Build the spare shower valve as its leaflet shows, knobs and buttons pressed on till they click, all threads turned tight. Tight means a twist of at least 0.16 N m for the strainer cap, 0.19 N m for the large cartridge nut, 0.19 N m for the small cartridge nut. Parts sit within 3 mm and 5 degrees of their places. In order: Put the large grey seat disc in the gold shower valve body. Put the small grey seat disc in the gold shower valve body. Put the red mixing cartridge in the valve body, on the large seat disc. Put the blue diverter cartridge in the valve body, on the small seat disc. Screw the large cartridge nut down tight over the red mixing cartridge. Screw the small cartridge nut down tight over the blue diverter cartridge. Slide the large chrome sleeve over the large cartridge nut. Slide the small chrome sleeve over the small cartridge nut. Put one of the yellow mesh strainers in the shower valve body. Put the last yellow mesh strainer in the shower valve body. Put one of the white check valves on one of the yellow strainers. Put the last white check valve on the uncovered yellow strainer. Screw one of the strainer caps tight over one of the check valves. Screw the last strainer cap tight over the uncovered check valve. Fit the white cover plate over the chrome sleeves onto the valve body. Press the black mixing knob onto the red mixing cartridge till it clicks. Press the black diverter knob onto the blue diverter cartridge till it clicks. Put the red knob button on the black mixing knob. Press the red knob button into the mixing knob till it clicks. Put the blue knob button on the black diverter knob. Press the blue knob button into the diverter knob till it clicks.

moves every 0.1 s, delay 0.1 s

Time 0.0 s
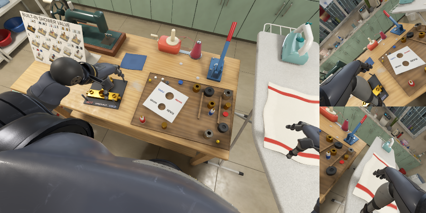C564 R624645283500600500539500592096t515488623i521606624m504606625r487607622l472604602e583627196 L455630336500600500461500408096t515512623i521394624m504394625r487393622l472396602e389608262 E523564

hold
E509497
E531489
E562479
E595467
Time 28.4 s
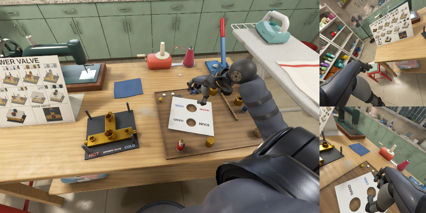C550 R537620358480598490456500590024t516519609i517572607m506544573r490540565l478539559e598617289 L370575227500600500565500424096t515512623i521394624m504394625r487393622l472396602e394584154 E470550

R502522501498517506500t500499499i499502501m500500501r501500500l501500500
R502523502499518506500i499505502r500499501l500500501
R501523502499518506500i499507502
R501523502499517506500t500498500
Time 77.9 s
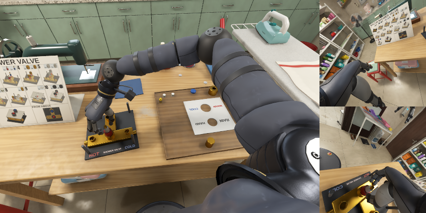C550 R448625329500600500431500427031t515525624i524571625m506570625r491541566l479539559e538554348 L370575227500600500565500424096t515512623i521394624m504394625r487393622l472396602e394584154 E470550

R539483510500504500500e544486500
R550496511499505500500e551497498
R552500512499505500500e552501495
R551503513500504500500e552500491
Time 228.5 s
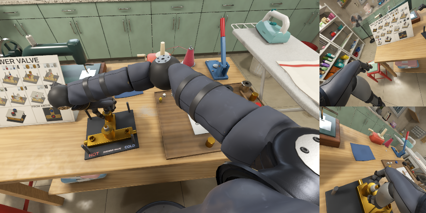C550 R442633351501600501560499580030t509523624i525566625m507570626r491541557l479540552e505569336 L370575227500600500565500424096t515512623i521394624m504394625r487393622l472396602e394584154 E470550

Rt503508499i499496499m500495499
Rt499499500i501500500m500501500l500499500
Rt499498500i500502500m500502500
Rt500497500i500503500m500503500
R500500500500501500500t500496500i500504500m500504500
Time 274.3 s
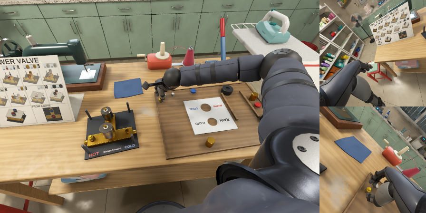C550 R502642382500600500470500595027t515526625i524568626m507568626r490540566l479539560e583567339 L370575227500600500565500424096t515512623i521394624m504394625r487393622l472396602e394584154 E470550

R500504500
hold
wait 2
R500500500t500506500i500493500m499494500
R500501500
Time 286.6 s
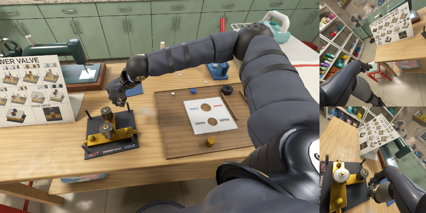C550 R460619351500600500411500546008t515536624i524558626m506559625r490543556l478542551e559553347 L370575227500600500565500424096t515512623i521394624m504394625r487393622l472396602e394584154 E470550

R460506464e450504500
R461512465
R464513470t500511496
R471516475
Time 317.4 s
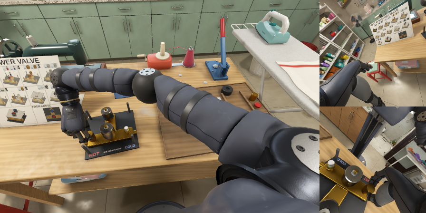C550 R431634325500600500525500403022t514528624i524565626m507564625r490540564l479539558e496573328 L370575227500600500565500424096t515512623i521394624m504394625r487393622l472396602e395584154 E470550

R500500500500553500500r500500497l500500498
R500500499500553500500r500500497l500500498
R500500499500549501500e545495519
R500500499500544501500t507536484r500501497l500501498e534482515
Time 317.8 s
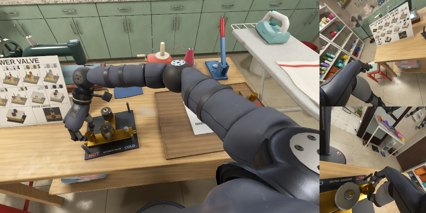C550 R431634325501600501447501415021t513528624i525564626m506563625r490540560l479539555e517575340 L370575227500600500565500424096t515512623i521394624m504394625r487393622l472396602e395584153 E470550

R500500499500540501500
R500500499500536501500e513475507
R499500499500533500500t508536484r500501499l500501498
R499501499500532500500e505493502
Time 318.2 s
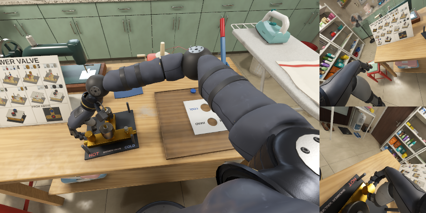C550 R431633325500600501408500461021t512528624i525564626m506564625r490541557l478540553e528566345 L370575227500600500565500424096t515512623i521394624m504394625r487393622l472396602e395584153 E470550

R499501498500534500500e507515500
R499501499500536500500t509536484r499501499
R499501499500539500500
R498501499500545499500
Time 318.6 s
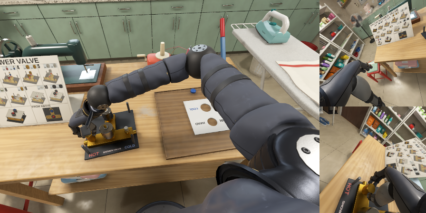C550 R431633325500600500400500504021t512528624i525564626m506564625r490542557l478541551e530568345 L370575227500600500565500424096t515512623i521394624m504394625r487393622l472396602e395584153 E470550

R498501499500551499500
R498500499501554500500
R497500499501555500500e458516481
R497500500501555499500
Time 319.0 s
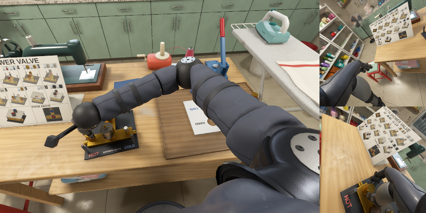C550 R431633325500600499425500566021t513528624i525564626m506563625r490542556l478541551e521575342 L370575227500600500565500424096t515512623i521394624m504394625r487393622l472396602e394584153 E470550

R497500500501555499500
R497500500500554499500e456506472
R498500500500554499500e457494473
R498500501500555499500e459489473
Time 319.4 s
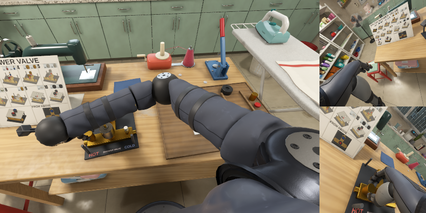C550 R431633325499600499507501600021t512528624i525563626m506564625r490542556l478541551e503581332 L370575227500600500565500424096t515512623i521394624m504394625r487393622l472396602e394584154 E470550

R498500501500550499500t511536484i496480492r500501500e466482477
R498500501500530499500
hold
hold
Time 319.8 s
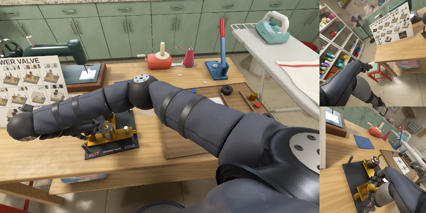C550 R431634325500600500566500575021t513528624i525563626m506564625r490543556l478541551e491576324 L370575227500600500565500424096t515512623i521394624m504394625r487393622l472396602e395584154 E470550

hold
R498499501500495499500t507526491i496486495m500488495e501494502
R498499501500488499500t502508498i499496499m500496499
R498499501500480500500t499499500i501500500m500501500
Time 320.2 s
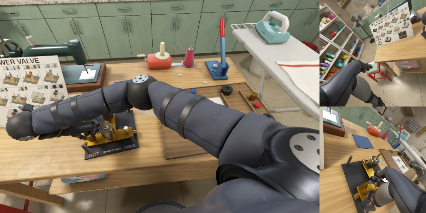C550 R431634325500600500565500576021t514528624i525564626m506564625r490543556l478541551e491575323 L370575227500600500565500424096t515512623i521394624m504394625r487393622l472396602e394584154 E470550

R498499501500473500500t499498500i501501500m500502500
R498499501500462500500t500497500i500503500m500503500
R499499500500451499500t501496500i500505500m500503500
R501499500500447499500t501496500i499506499m501505499r500500503l501498503
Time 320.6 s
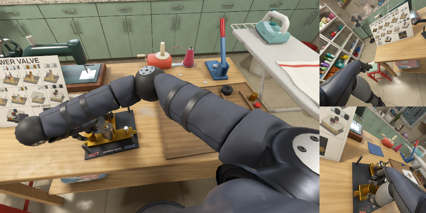C550 R430633325499600500529500596027t513525624i526566626m505568626r490543556l478541551e497571329 L370575227500600500565500424096t515512623i521394624m504394625r487393622l472396602e395584154 E470550

R502500500499447500500t501498500i499503499m501503499r500499504l501498505
R501500500499446500500t501500500m501501500r501496505l500499504
R500500500500446500500i499500500m500499500r500498505l500500502
R500500500500447500500r500501504l500500502
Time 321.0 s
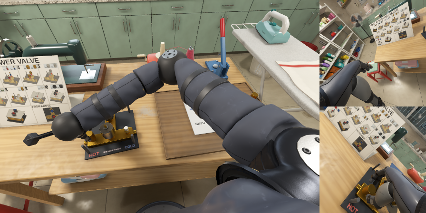C550 R430633324500600500451500587034t514522624i525571625m506571625r490541560l478539555e512566340 L370575227500600500565500424096t515512623i521394624m504394625r487393622l472396602e395584154 E470550

R501500500500448500500r500501503e532486512
R501500501499454501500r500500502l500500502
R500499502499461501500
R500500502499465500500r500499501l501500502
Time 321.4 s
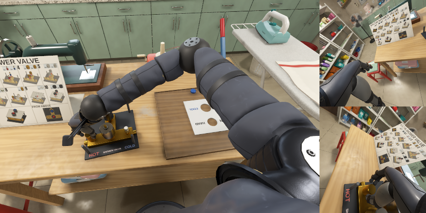C550 R430633324501600501407501537033t514523624i524571625m506571625r490541565l478539557e526561345 L370575227500600500565500424096t515512623i521394624m504394625r487393622l472396602e395584153 E470550

R500500502499469500500
R499499501500471500500
R499499501500472501500
R499500501500471500500e500533498
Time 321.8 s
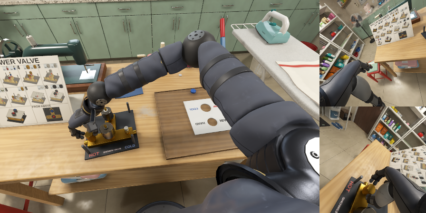C550 R431633324501600500402501481033t514523624i524571625m506571625r490540566l479539559e527557346 L370575227500600500565500424096t515512623i521394624m504394625r487393622l472396602e395584154 E470550

R500501501500466500500e497544495
R501501500499460500500e487542490
R501500500500455500500
R500500500500450500500
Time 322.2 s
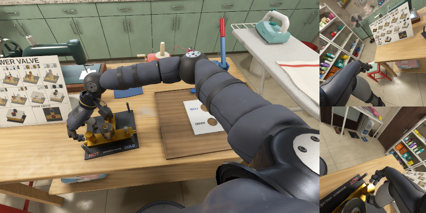C550 R430633325500600500423500436033t515523624i524571625m506571625r490540566l479539559e525573343 L370575227500600500565500424096t515512623i521394624m504394625r487393622l472396602e395584153 E470550

R500500500500447500500
R500500499500446500500
R500500500501446500500e442487467
R500499501502446500500
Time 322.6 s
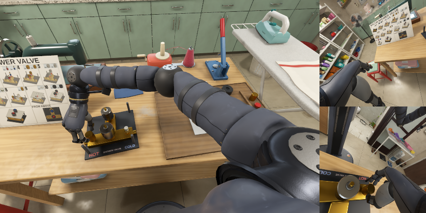C550 R431633325499600499479499402033t515523624i524571625m506571625r490540566l479539559e506576334 L370575227500600500565500424096t515512623i521394624m504394625r487393622l472396602e395584154 E470550

R500498501502458499500
R500499500501479499500
hold
hold
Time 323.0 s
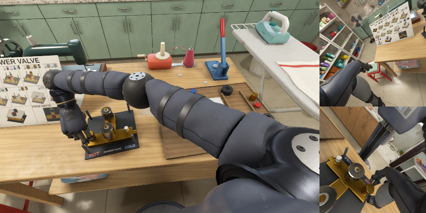C550 R431633324499600499546499411033t515523624i524571625m506570625r490540566l479539559e489572322 L370575227500600500565500424096t515512623i521394624m504394625r487393622l472396602e395584154 E470550

hold
hold
R499500500501502499500t500504500i500496500m500496500
R500501500501504500500t500505500m500495500
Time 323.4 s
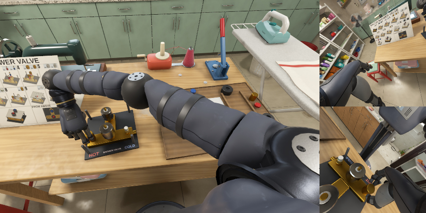C550 R431633325500600499546500411033t515523624i524571625m506570625r490540566l479539559e488572321 L370575227500600500565500424096t515512623i521394624m504394625r487393622l472396602e395584154 E470550

R501501500500504500500i500495500m500495500
R501500501500503500500t500499500i500495500m500495500
R500500500500504500500i500495500m501500500
R500500500500507500500t501508498i499497499m500497499
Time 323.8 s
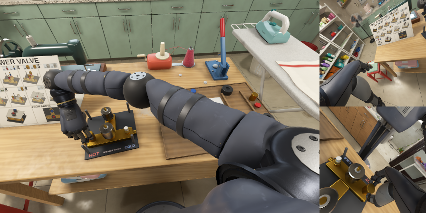C550 R431634324500600500541500409026t514525624i524566626m506565625r490540566l479539559e489572322 L370575227500600500565500424096t515512623i521394624m504394625r487393622l472396602e395584153 E470550

R500500501500516500500t503522494i498491497m499491496r500501498l500500498
R500500501500525500500t503527492i498489496m499488495r500500497e526503521
R501500500500538500500t503526491i498487496m499488495r500500497l501500497
R501500500500548501500t503527490i498485495m500487494r500500497e552505534
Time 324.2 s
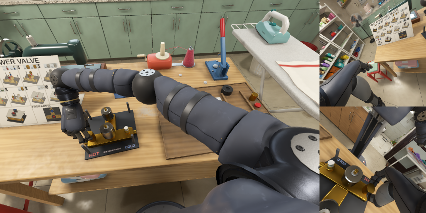C550 R431634325500600500519500402022t514528624i524565625m506564625r490540564l479539558e496574328 L370575227500600500565500424096t515512623i521394624m504394625r487393622l472396602e395584153 E470550

R500500499500553501500t504531488i497484494m500486494r500500497l501501498
R500500499500553501500t505533486i497482493m500485493r500500497l500500498e552499525
R500500499499549501500i497483494r500500497l500500498
R500500499499544501500l500500498e532485514
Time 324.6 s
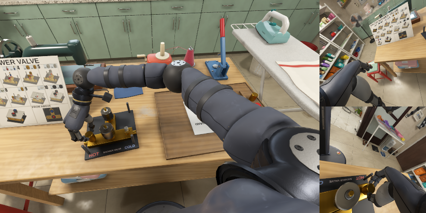C550 R430634325501600501447501415021t513528624i524565625m506564625r490540561l479540555e517575340 L370575227500600500565500424096t515512623i521394624m504394625r487393622l472396602e395584153 E470550

R499500499500540500500r500501497l500501498
R499500499500536500500e512475507
R500500499500533501500
R499501498500532501500t507534486r499501499l500501499e505493502
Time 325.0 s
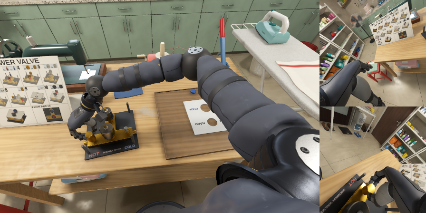C550 R430634325501600500408501461021t513528624i524564625m506564625r491541557l479541552e528567345 L370575227500600500565500424096t515512623i521394624m504394625r487393622l472396602e395584153 E470550

R499501498500533500500e506513500
R499500498500535500500
R499501499501537500500r500502499
R498501499501544500500
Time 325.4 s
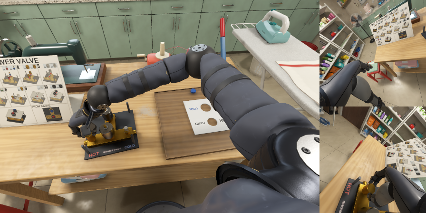C550 R431633324500600499400500510021t512528624i524564625m506564625r490541557l478542551e530567345 L370575227500600500565500424096t515512623i521394624m504394625r487393622l472396602e394584153 E470550

R498500499501551500500
R498500499501553500500t509534485
R497500500501554500500e459516481
R497500500500555499500
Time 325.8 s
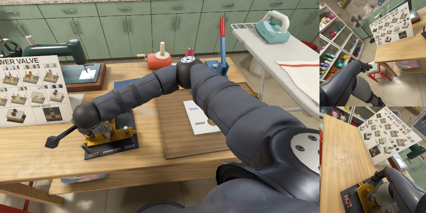C550 R431634325500600500424500565021t511528624i524564625m506564625r490543556l478542551e521575342 L370575227500600500565500424096t515512623i521394624m504394625r487393622l472396602e394584154 E470550

R497500500501555499500e456515473
R498500500501554499500e457507473
R498500500501554499500e459497473
R498500501501554499500t510534486m499484493e460490473
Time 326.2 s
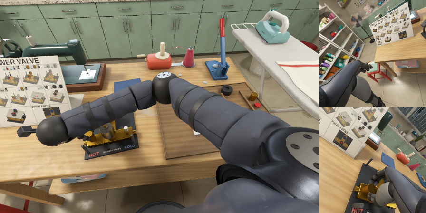C550 R431634325499600499505501600021t512528624i524564625m506564625r490543556l478542551e503581332 L370575227500600500565500424096t515512623i521394624m504394625r487393622l472396602e394584154 E470550

R498500501500551499500e465482476
R498499501500532499500
R498499501500512499500e492492494
hold
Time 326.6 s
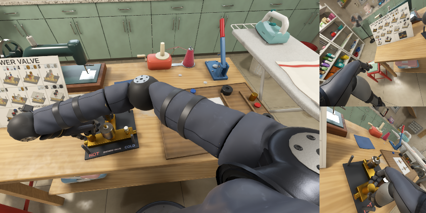C550 R431634325500600500566500575021t512529624i524564625m505564625r490543556l478542551e491576323 L370575227500600500565500424096t515512623i521394624m504394625r487393622l472396602e395584154 E470550

hold
R498499501500494500500t508526491i498487496m500488495
R498499501500487500500t503509498i499495499m500496499
R498499501500480500500t499499500i500501500m500501500
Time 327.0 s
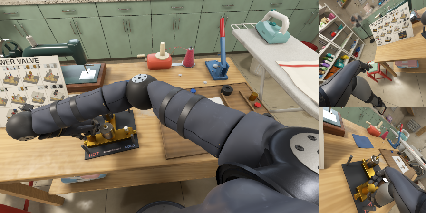C550 R431634325500600500565500576021t513529624i524565625m505564625r490543556l478542551e491575323 L370575227500600500565500424096t515512623i521394624m504394625r487393622l472396602e395584154 E470550

R498499501500473500500t499498500i500502500m500502500
R499499501500462499500t500497500i500503500m500503500
R500499500500452499500t500496500i500504500m500503500
R501500500500447500500t501496500i500503500m501503500r500498503l500499501
